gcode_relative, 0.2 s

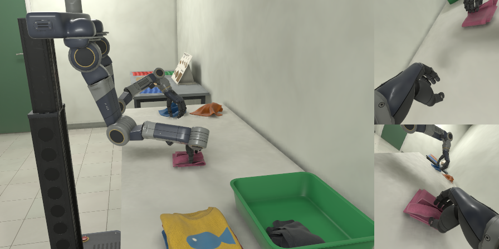R 452 -150 839, 3 38 -92, 10 92 38, 37, tips 15 20 124, 21 73 125, 4 71 125, -13 71 122, -29 73 110. L 455 289 891, 0 0 -100, -78 63 0, 32, tips 15 -23 125, 21 -70 125, 4 -70 125, -13 -70 121, -27 -73 109. Base. Camera 222 -1361 1377, 17 94 -31, 98 -18 -1

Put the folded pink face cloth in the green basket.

T1 G91 G1 X-0.1 Y-0.6 Z2.8 A-2.5 B0.0 C0.0 S40.5
T1 M100 (thumb) -0.1 1.2 0.1
T1 M100 (index) -0.1 -1.5 0.6
T1 M100 (middle) -0.1 -0.9 0.2
T1 M100 (ring) 0.4 3.8 -0.2
T1 M100 (little) 0.5 3.2 -0.6
T2 G91 G1 X0.0 Y0.0 Z0.0 A0.0 B0.0 C0.0 S31.7
